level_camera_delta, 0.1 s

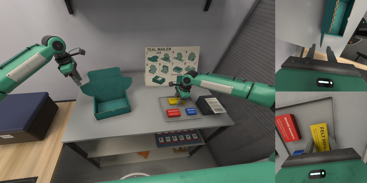R 276 604 493, -12 99 0, -11 -2 99, 49. L -333 407 476, 15 99 -1, 29 -6 -95, 39. Base. Head -6 46. Camera 625, 0 72 69, 100 0 0

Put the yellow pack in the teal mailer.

R499488500500500500497 L500500500 B500500500 E501500
